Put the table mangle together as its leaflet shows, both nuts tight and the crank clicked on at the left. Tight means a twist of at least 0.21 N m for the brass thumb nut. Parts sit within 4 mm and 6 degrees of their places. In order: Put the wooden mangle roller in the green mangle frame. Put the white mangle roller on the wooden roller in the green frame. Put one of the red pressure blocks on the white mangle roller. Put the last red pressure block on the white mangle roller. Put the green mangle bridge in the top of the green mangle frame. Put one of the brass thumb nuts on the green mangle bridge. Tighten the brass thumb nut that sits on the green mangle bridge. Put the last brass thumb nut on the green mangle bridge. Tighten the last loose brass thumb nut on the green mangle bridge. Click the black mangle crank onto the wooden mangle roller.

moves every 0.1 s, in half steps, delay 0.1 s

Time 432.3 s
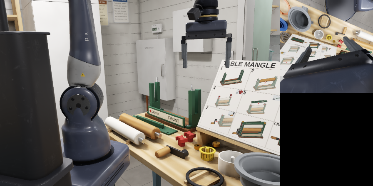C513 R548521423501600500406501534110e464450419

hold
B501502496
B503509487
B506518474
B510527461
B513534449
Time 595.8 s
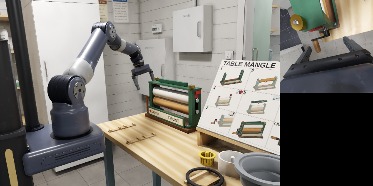C513 R501563597530595487418518445110e453482529

R416432465
R421436468
R438448475
R460466483
R480484491
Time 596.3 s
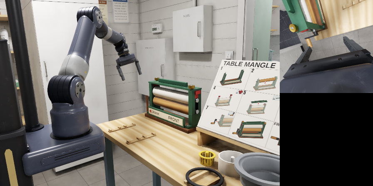C513 R483548590530595487418518445110e443469519

R493494495
hold
hold
hold
hold
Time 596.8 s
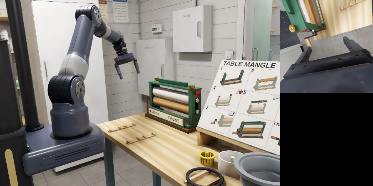C513 R482547590529595486418518445110e443469519

hold
hold
hold
hold
hold
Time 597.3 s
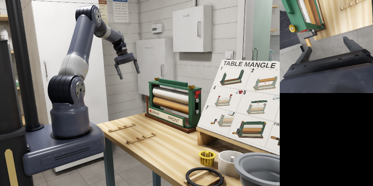C513 R482548590529595486418518445110e443469519

done
